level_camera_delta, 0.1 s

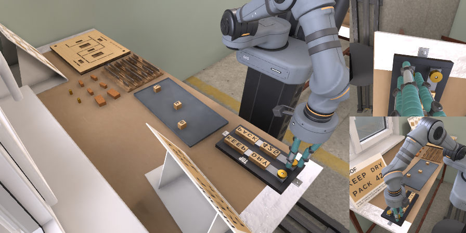R 342 632 463, 1 100 2, 6 2 -100, 24. Base. Camera 1474, -2 69 73, 100 3 0

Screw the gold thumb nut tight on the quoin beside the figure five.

R500500500500553501491 B500500500
